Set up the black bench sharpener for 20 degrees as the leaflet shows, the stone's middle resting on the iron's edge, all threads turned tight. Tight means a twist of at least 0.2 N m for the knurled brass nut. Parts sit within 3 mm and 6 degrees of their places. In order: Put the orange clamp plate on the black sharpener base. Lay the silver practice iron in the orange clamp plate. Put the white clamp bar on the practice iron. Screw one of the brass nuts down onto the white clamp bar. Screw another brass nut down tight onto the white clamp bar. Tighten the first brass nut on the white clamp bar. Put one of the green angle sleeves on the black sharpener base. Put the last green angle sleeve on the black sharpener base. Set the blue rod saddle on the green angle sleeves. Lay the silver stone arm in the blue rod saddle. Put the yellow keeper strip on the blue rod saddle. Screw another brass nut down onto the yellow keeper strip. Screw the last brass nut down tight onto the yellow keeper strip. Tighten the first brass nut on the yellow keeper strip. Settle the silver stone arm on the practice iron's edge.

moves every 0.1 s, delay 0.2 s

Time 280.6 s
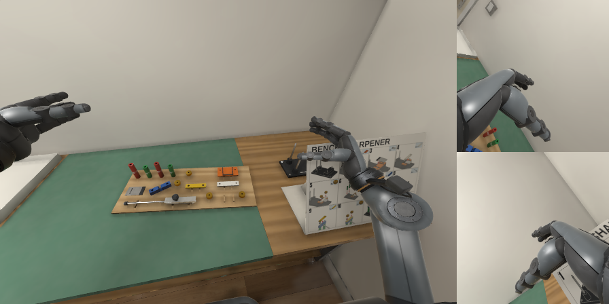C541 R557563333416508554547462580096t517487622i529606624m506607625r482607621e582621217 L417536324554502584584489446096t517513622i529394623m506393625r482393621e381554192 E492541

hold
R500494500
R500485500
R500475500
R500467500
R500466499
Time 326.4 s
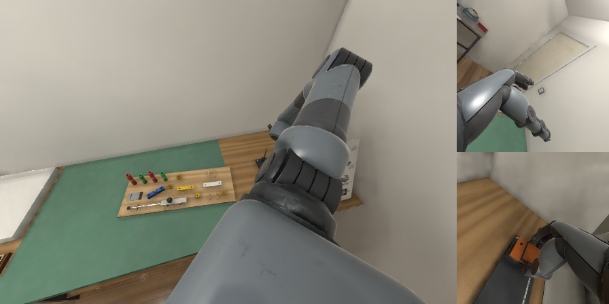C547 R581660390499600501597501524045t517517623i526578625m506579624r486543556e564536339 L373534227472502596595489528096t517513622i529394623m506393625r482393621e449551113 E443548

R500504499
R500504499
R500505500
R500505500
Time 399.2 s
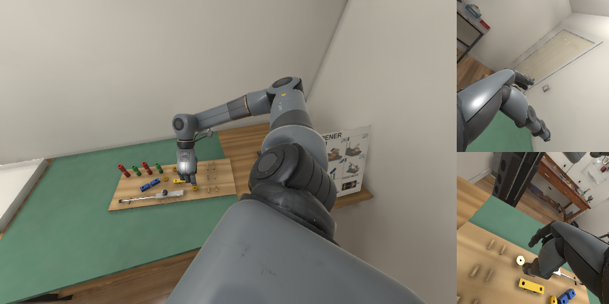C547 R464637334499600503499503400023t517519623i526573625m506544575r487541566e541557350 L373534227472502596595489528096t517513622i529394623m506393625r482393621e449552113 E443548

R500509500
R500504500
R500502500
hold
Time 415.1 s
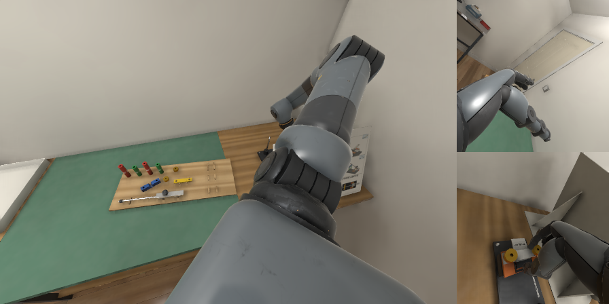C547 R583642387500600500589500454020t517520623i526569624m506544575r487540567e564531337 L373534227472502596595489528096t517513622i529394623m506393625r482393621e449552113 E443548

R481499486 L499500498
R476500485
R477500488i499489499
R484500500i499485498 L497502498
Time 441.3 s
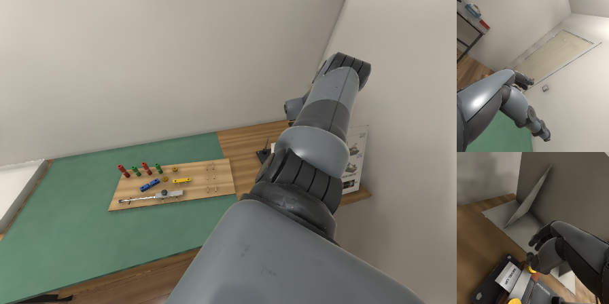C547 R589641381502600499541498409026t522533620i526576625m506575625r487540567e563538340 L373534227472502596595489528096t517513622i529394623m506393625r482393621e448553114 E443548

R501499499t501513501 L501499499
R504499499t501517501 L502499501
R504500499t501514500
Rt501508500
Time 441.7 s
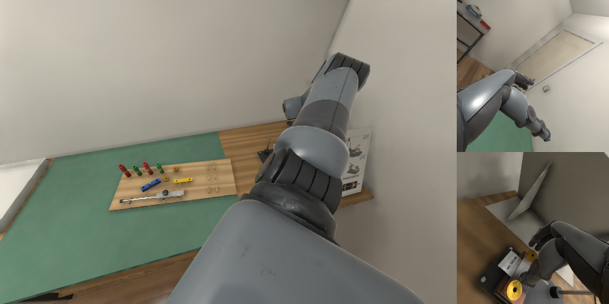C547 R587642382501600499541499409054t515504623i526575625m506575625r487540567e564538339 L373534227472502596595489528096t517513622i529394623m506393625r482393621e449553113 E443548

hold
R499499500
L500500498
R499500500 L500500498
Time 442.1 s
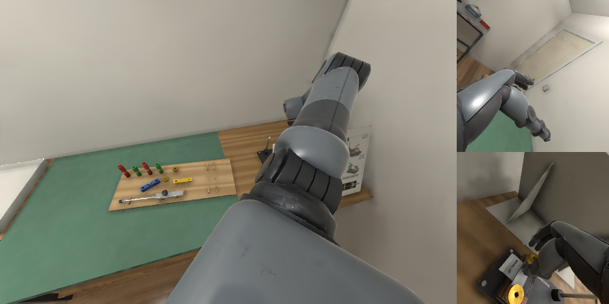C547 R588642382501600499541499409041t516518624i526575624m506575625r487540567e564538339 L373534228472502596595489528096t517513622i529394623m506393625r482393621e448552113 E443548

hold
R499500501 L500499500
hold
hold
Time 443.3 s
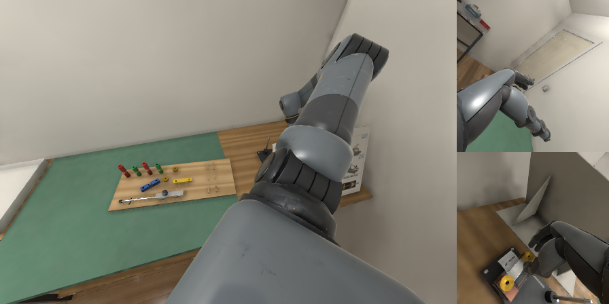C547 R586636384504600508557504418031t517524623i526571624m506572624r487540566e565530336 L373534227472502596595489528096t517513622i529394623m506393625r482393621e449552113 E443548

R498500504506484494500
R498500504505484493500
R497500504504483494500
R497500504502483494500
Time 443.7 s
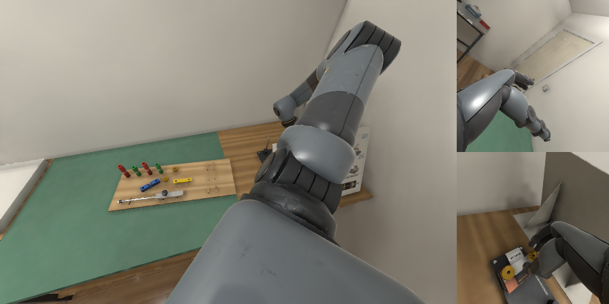C547 R584636386509598519576505435036t517521623i526573625m506572625r487540567e565525334 L373534227472502596595489528096t517513622i529394623m506393625r482393621e449552113 E443548

R498500505501483494500
R498501506500482495500
R498501505499482496500
R498500505498483496500
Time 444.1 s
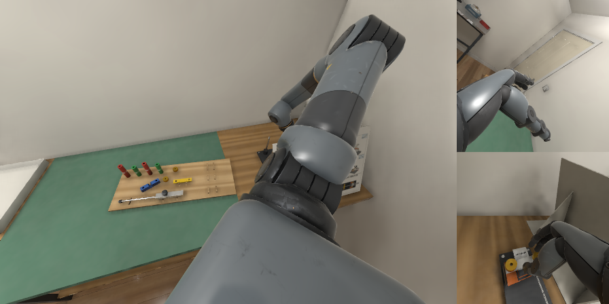C547 R583636389512596525591499459036t517521623i526573625m506572625r487540567e564523333 L373534227472502596595489528096t517513622i529394623m506393625r482393621e449552113 E443548

R498500505498483495500
R498500505498482495500
R498500506498482496500
R498500506498483496500
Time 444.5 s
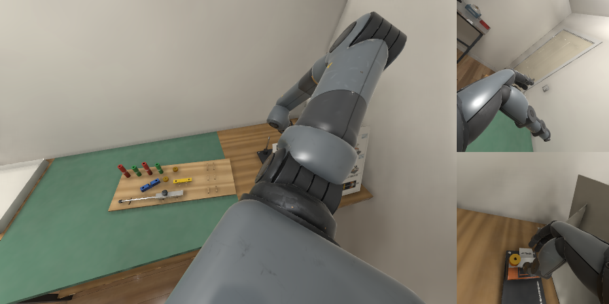C547 R582636391512596525599492485036t517521623i526573625m506572625r487540567e564522333 L373534227472502596595489528096t517513622i529394623m506393625r482393621e449552113 E443548

R498501505497483496500
R498500506496482497500
R498500506495482498500
R498500506494483499500
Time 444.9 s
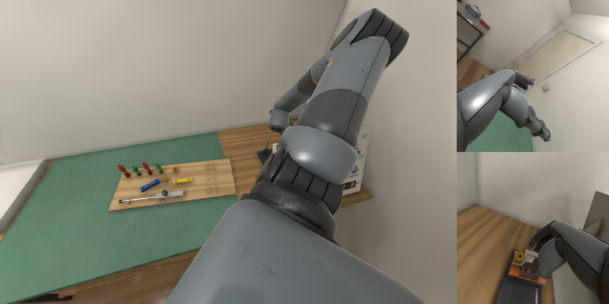C547 R581637394511596524598486512036t517521623i526573625m506572625r487540567e564521332 L373534227472502596595489528096t517513622i529394623m506393625r482393621e449552113 E443548

R499500506493484500500
R499500506492484501500
R499500506492484502500
R499500506492484502500
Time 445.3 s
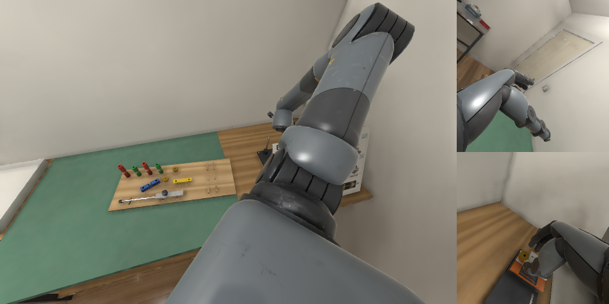C547 R580637396507598516591487539036t517521623i526573625m506572625r487540567e563520331 L373534227472502596595489528096t517513622i529394623m506393625r482393621e449552113 E443548

R499501506493484502500
R499503506494486502500
R499506504495489502500
R499509503497492502500
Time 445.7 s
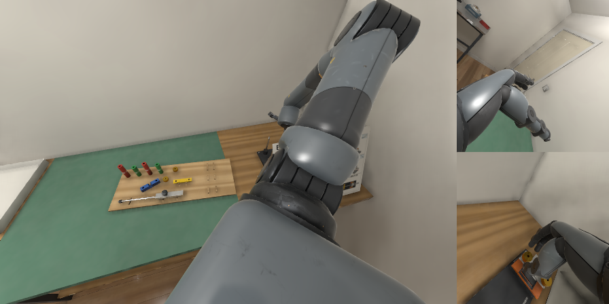C547 R580637399501600506579495561036t517521623i526573625m506572625r487540567e563518330 L373534227472502596595489528096t517513622i529394623m506393625r482393621e449552113 E443548

R500510501498496501500
R500508500499498500500
R500504500
hold
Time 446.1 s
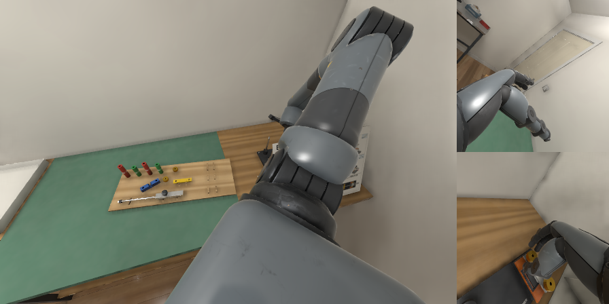C547 R579641399499600501573500569036t517521623i526573625m506572625r487540567e564520332 L373534227472502596595489528096t517513622i529394623m506393625r482393621e449552113 E443548

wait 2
R501501500
R502502500
R502502499499500500500
hold
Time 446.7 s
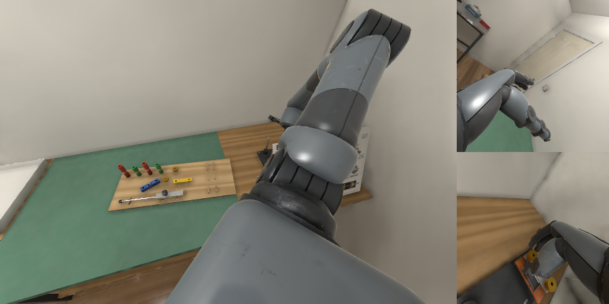C547 R579642400499600501572500569036t517521623i526573625m506572625r487540567e564521332 L373534227472502596595489528096t517513622i529394623m506393625r482393621e449552113 E443548

hold
hold
Rt500504500i500496500m500494499
hold
Rt500504500i500496500m500494500
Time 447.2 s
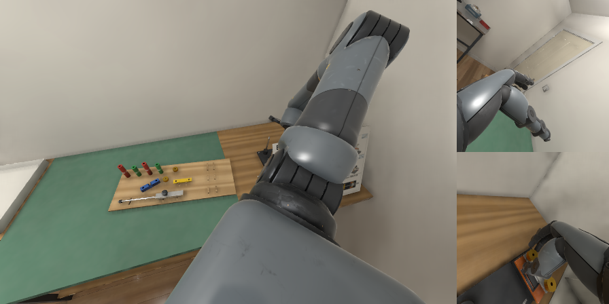C547 R580642399499600500572500569036t517521623i526573625m506572625r487540567e564522332 L373534227472502596595489528096t517513622i529394623m506393625r482393621e449552113 E443548

Rt500503500i500496500m500496500
Rt500503500i500496500m500501500
Rt500503500i500496500
Rt500503500i500495500
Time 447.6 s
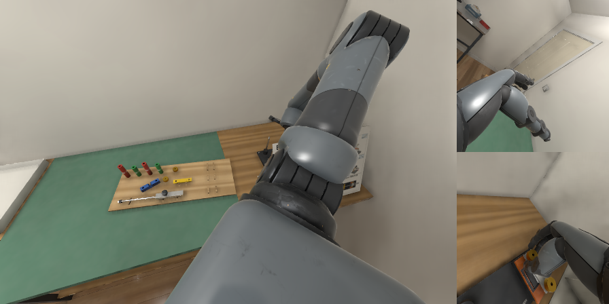C547 R580642399500600500572500569026t517525623i525568625m506567625r487540567e564522332 L373534227472502596595489528096t517513622i529394623m506393625r482393621e449552113 E443548

Rt500503500i500495500
Rt500503500i500501500
Rt500503500
Rt500504499i500495499m500497499r500500499
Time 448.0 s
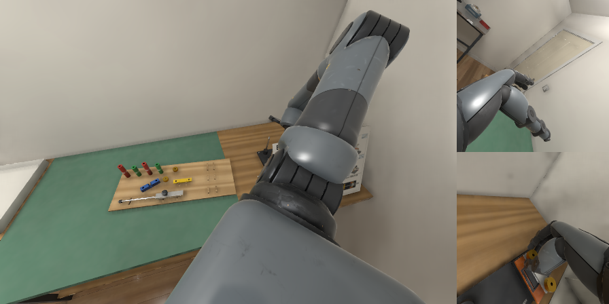C547 R580642399500600500572500569021t517529623i525564625m506568624r487540567e564522332 L373534227472502596595489528096t517513622i529394623m506393625r482393621e449552113 E443548

Rt501514496i499489498m500493498r500500497
Rt501517495i499488497m500491497
Rt502520493i499488496m500490496r500500497
Rt503524491i499487495m500489496r500500497
Rt503525490i499486495r500500497
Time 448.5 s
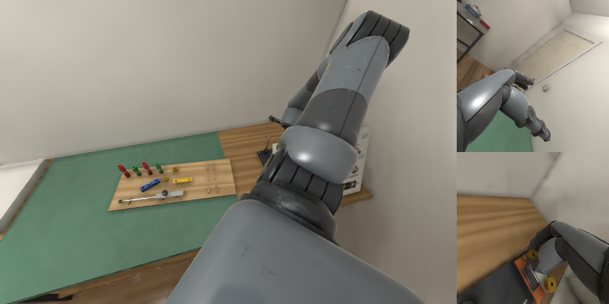C547 R580642399499600500572500569017t517531623i525562625m506566624r487540565e564522332 L373534227472502596595489528096t517513622i529394623m506393625r482393621e449552113 E443548

Rt503526490i499485495m500487495r500500497
Rr500500497
Rt503527489m500486495
Rt502515496i499492498m500493498
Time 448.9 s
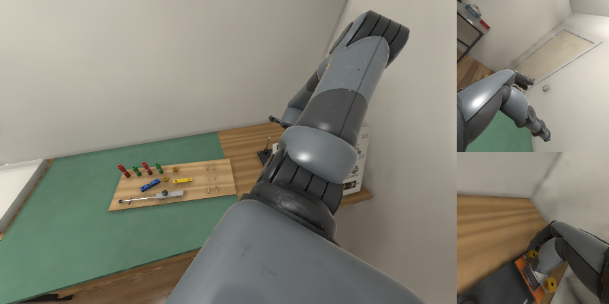C547 R580642399499600500572500569016t517532623i525562625m506566624r487540561e564522332 L373534227472502596595489528096t517513622i529394623m506393625r482393621e449552113 E443548

Rt500501500i500501500m500501500r500500502
Rt500499500r500500502
Rt500499500i500501500m500502500
Rt500499500i500501500m500502500
Rt500498500i500502500m500503500
Rt500491500i501510499m500507500r500500502
Rt500490500i501511499m500505500r500500504
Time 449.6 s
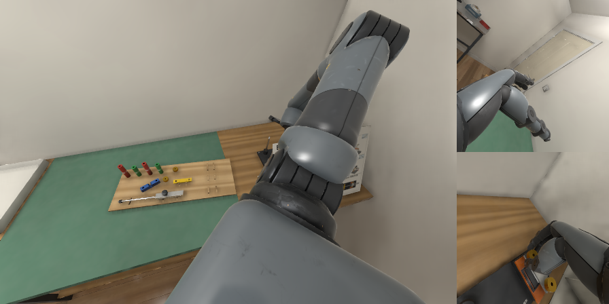C547 R580642399500600500572500569021t517529623i525564625m506569624r487540561e564522332 L373534227472502596595489528096t517513622i529394623m506393625r482393621e449552113 E443548

R500500500t500493500i501508499m500502500r500500504
Rt500498500i500502500m500499500r500500503
Rr500500502
hold
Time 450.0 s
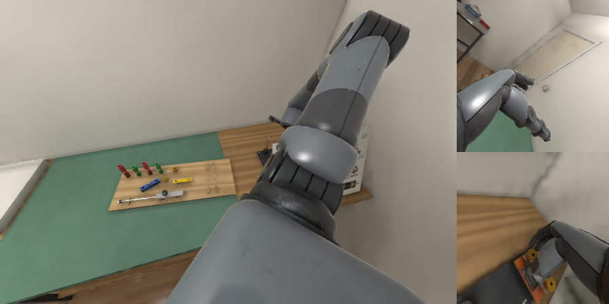C547 R580642399500600500572500569037t517520623i526574624m506574624r487540565e564522332 L373534227472502596595489528096t517513622i529394623m506393625r482393621e449552113 E443548

Ri500499500
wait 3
R500499500
R501499499
R501499499
hold
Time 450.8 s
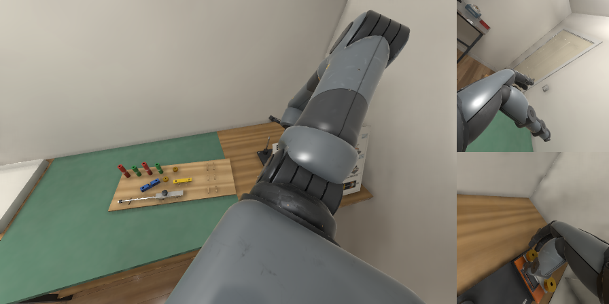C547 R580642399499600500572500569036t517521623i526573624m506573624r487540567e564521332 L373534227472502596595489528096t517513622i529394623m506393625r482393621e449552113 E443548

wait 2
Rt500505500i500496500m500495500
hold
Ri500496500
Rt500504500i500496500m500495500
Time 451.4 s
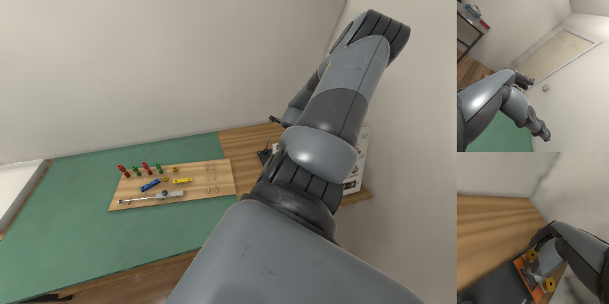C547 R580642399500600500572500569032t517523623i526571624m506571624r487540567e564521332 L373534227472502596595489528096t517513622i529394623m506393625r482393621e449552113 E443548

Rt500504500i500496500
Ri500496500m500495500
Rt500504500i500496500m500501500
Rt500499500i500496500m500501500
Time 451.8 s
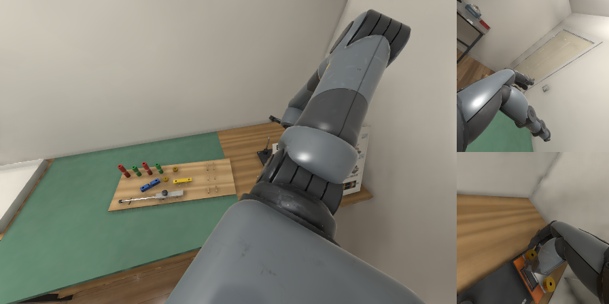C547 R580642399500600500572500569022t517528624i525566624m506566625r487540567e564521332 L373534227472502596595489528096t517513622i529394623m506393625r482393621e449552113 E443548

Rt500506498i500498499m500496498
Rt502519494i499492497m500489496r500500497
Rt502520494
Rt502521493i499490497m500489496r500500497
Rt502524491i499488496m500488495r500500497
R500499500t503526490i499487496m500486495r500500497
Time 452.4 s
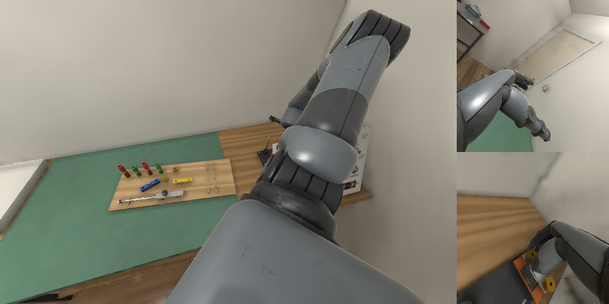C547 R580642399499600500572500569018t517530623i525564624m506565624r487540564e564521332 L373534227472502596595489528096t517513622i529394623m506393625r482393621e449552113 E443548

Rr500500497
Rr500500497
hold
Ri499488496r500501498
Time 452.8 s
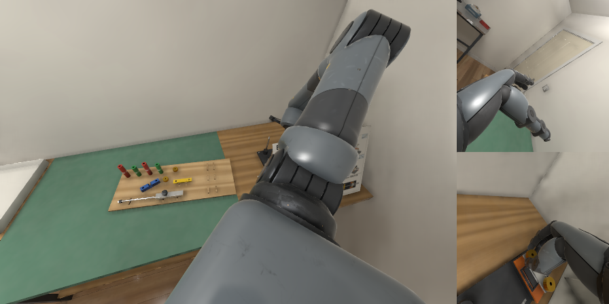C547 R580642399500600500572500569017t517531623i525564624m506564624r487540560e564521332 L373534227472502596595489528096t517513622i529394623m506393625r482393621e449552113 E443548

R500499500500502500500
R500499500500510500500
R500499500500520500500t502525490m500487494r500501498
R500500500500525500500
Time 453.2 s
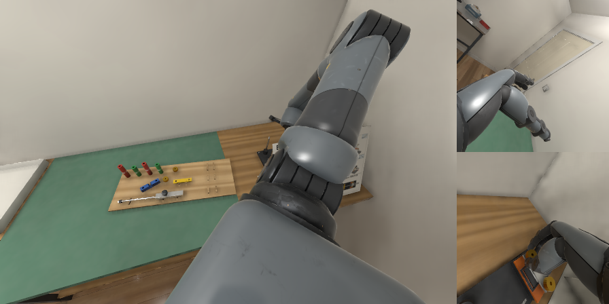C547 R580642399500600500575500567017t517531623i525564624m506564625r487541558e564521332 L373534227472502596595489528096t517513622i529394623m506393625r482393621e449552113 E443548

R500499500500523500500
R500499499500514500500
R501499499500505500500t507527489i499488496m500485493r500501500
Rt509530487i499486495m500483492
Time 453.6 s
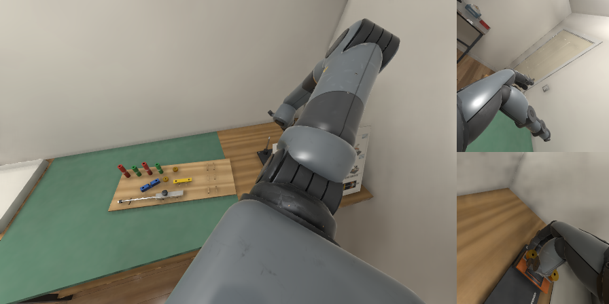C547 R580642399499600500592500539017t513531623i525563624m506565625r487542556e564525334 L373534227472502596595489528096t517513622i529394623m506393625r482393621e449552113 E443548

Rt509534484i499484494m500481491
R500499499500502500500t509536483i499483494m500480491
R500499500500511500500
R501499500500521500500
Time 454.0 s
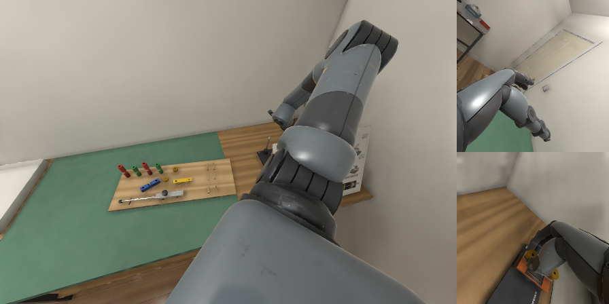C547 R580642399500600500593500537016t515531623i525563624m506565624r486543556e564525334 L373534227472502596595489528096t517513622i529394623m506393625r482393621e449552113 E443548

R501499500500524500500
R500499500499523500500
R500499499499515500500
R500499499500505500500
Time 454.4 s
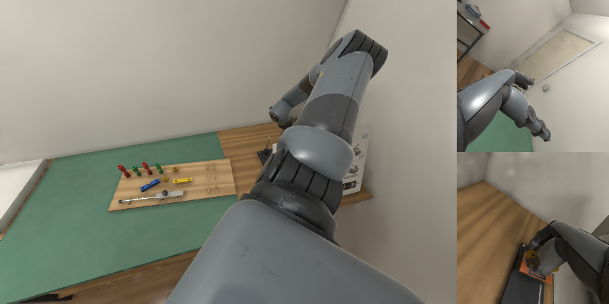C547 R580642399500600500600500508016t514531623i525563624m506564624r486543556e564529336 L373534227472502596595489528096t517513622i529394623m506393625r482393621e449552113 E443548

Rt511536482
hold
R500499499500502500500
R501499499500511500500
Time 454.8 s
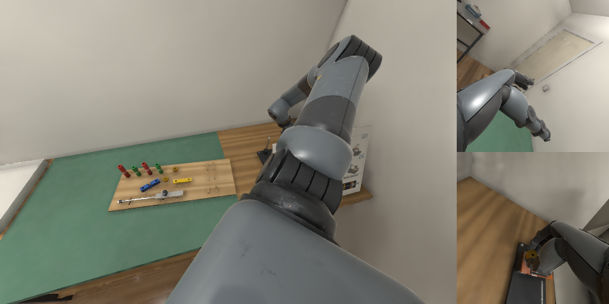C547 R580642399500600500600500500016t514531623i525563624m506564624r486543556e563531337 L373534227472502596595489528096t517513622i529394623m506393625r482393621e449552113 E443548

R501499500500519500500
R501499500500523500500
R501499500500522500500
R500499500500513500500
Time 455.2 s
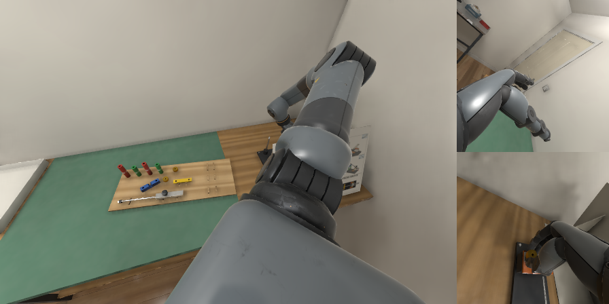C547 R581642399500600500598500481016t515531623i525563624m506564624r486543556e563534338 L373534227472502596595489528096t517513622i529394623m506393625r482393621e449552113 E443548

R500499499500505500500
R500499499
Rt512536482i499483493
R500499499500502500500
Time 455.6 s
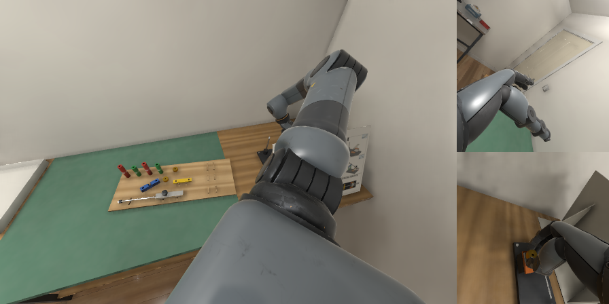C547 R581642399500600500594500465016t514531623i525563624m506564625r486543556e563538340 L373534227472502596595489528096t517513622i529394623m506393625r482393621e449552113 E443548

R500499499500506500500
R501499500500510500500
R501499500500508501500
hold
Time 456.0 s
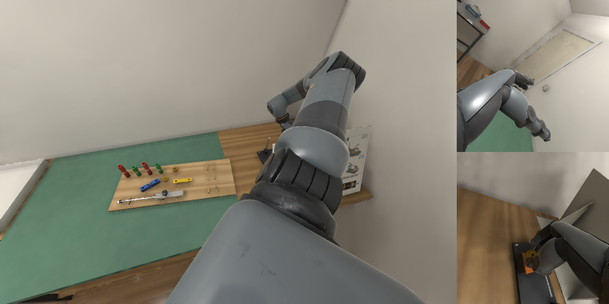C547 R581642399500600500592500461016t516531623i525563624m506564625r486543556e562539340 L373534227472502596595489528096t517513622i529394623m506393625r482393621e449552113 E443548

R500499500500502500500
hold
hold
hold
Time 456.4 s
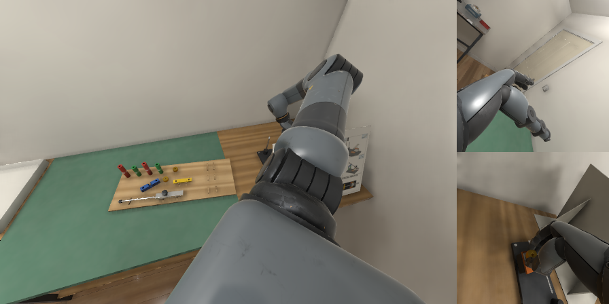C547 R581642399500600500590500456016t516531623i525563624m506564625r486543556e562540341 L373534227472502596595489528096t517513622i529394623m506393625r482393621e449552113 E443548

hold
hold
R500498500
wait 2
R500498500500510500500
R500498500500517500500
R500498500500513500500
hold
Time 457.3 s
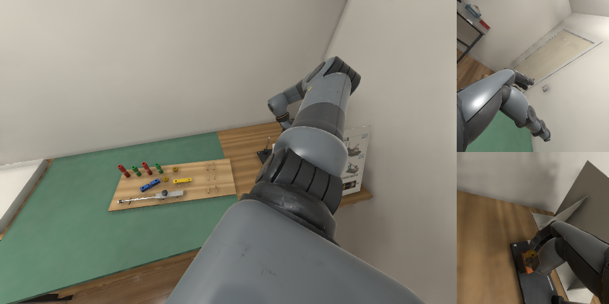C547 R581642400500600500585500448016t517531623i525563624m506564625r486543556e562541341 L373534227472502596595489528096t517513622i529394623m506393625r482393621e449552113 E443548

Rt504532484m500479489
Rt499527487m500479489
R499498499500500500500t494519491i499486495m500481491
Rt494519490m500481491
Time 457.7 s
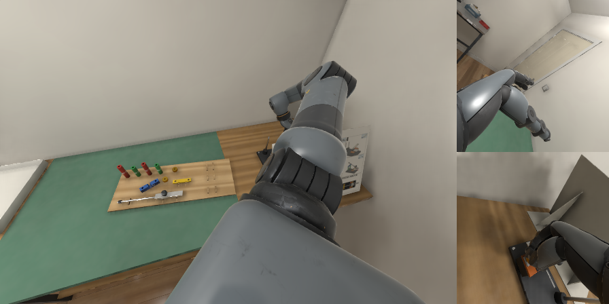C547 R581642400500600500581500441000t528549617i525558622m506561624r486543556e561544341 L373534227472502596595489528096t517513622i529394623m506393625r482393621e448552113 E443548

R497499500t495520489i499485494
Rt495521488i499484494m500481491
R499499499500500500500 B500500500
Ri499483493m500480490
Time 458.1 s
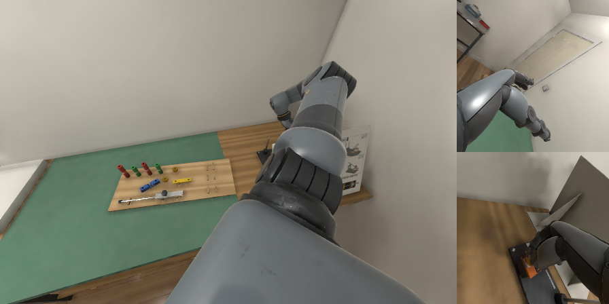C547 R583642400501600500581499441000t527549618i525558623m506560624r486543556e561544341 L373534227472502596595489528096t517513622i529394623m506393625r482393621e448552113 E443548

Rt496522487m500480490
Ri498481492
hold
R496500504t499518488
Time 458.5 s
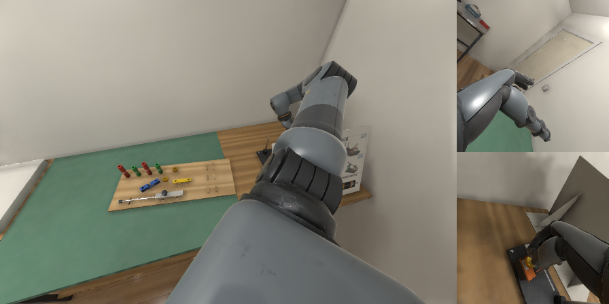C547 R583642399501600499581499441000t523552617i525559624m506553623r486543556e561544342 L373534227472502596595489528096t517513622i529394623m506393625r482393621e448553114 E443548

Rt499517487i498481492m500486492
Rt500516488i498482493
Rt501513489i499483493
Rt500501496i499491497m500495496r500499502
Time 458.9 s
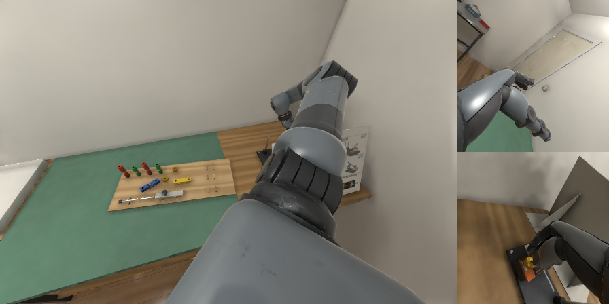C547 R584641399502600499581498441000t520554615i525560624m506552622r486543556e562544342 L373534227472502596595489528096t517513622i529394623m506393625r482393621e448553114 E443548

Rt497478505i501507502m500511501r500499505
Rt497467506i502519503m500519502r500497507
Rt497465507i502520503m500519502r500498508
Rt498468506i501513501m500515502r500499505
Rt498474504i500503499m500507500r500500503
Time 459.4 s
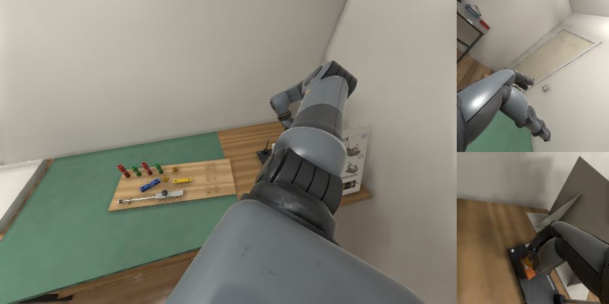C547 R583641400501600500581499441005t519542616i525566626m506562623r487541561e562544342 L373534227472502596595489528096t517513622i529394623m506393625r482393621e449553113 E443548

R501503500t500492502m500502500 L501500502
Rt500503501i500499499
R501499499t500507501i500499499 L500500500
hold
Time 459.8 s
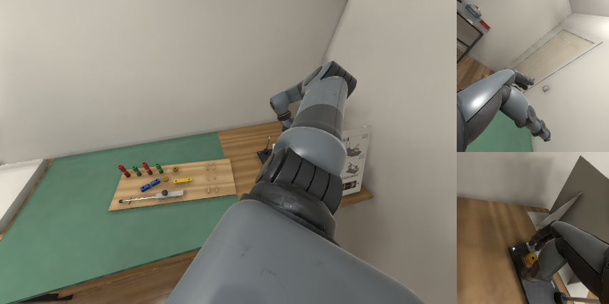C547 R583642400501600500581499441050t516510622i526577626m506576624r487540566e562544341 L373534227472502596595489528096t517513622i529394623m506393625r482393621e449552113 E443548

Rt500503500
L500500500
R499501501
Rt500501500i500499499 L500500499
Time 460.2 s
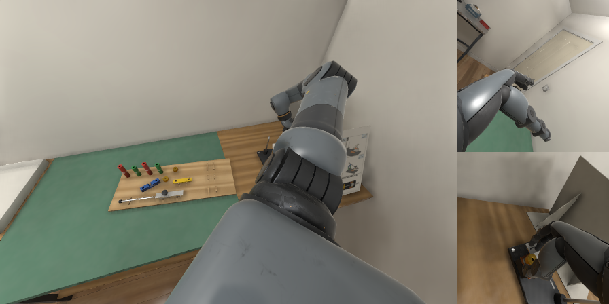C547 R583641400501600500581499441043t516516623i526576625m506575625r487540566e562544342 L373534227472502596595489528096t517513622i529394623m506393625r482393621e449552113 E443548

R497497500
R493491500500499501500
R493485500
R496480500
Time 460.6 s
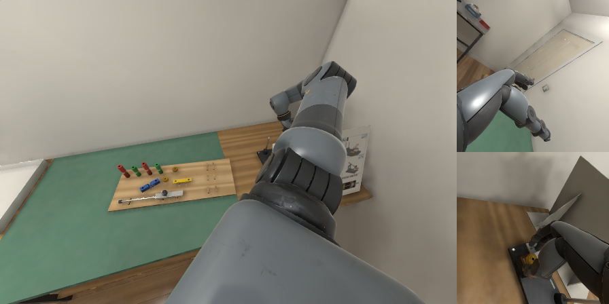C547 R582641400501600500581499441041t517518623i526575624m506575625r487540566e562544341 L373534227472502596595489528096t517513622i529394623m506393625r482393621e449553113 E443548

R499479500
R500480499
R501485499
R501493500
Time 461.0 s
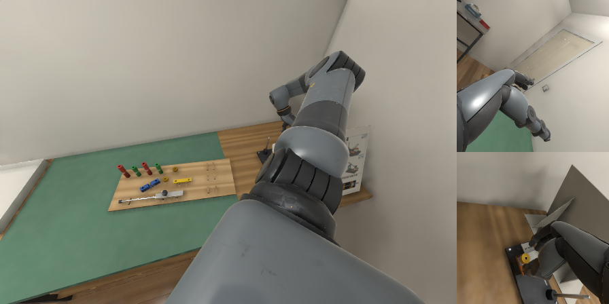C547 R581633400500600500581500442041t517518623i526575624m506575625r487540566e562538340 L373534227472502596595489528096t517513622i529394623m506393625r482393621e449553113 E443548

hold
hold
hold
hold
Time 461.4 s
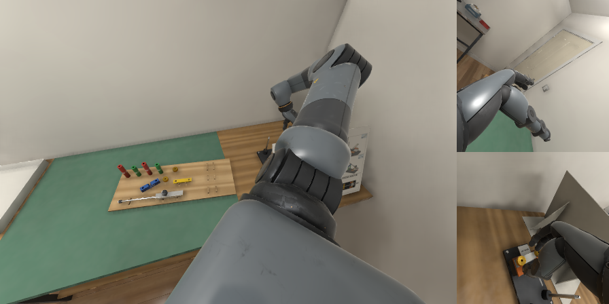C547 R581629400500600500581500442041t517518623i526575624m506575625r487540566e563535339 L373534227472502596595489528096t517513622i529394623m506393625r482393621e449553113 E443548

hold
hold
R500501500
hold
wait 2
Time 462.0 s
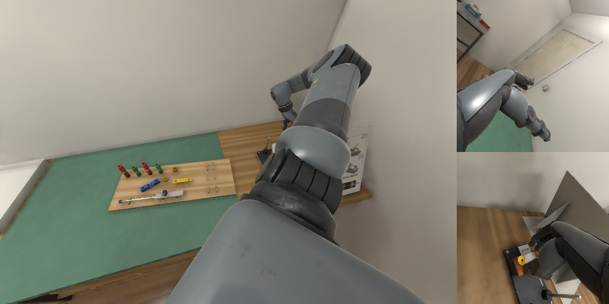C547 R581630400500600500581500442041t517518623i526575624m506575625r487540566e563535339 L373534227472502596595489528096t517513622i529394623m506393625r482393621e449553113 E443548

Rt500500501i500502501m500499500
Rt500493502i501509502m500491497
Rt500482502i502519502m500476480
Rt500474499i502525499m500470460
Rt501477497i502520497m500479460
Ri501511497m500493475
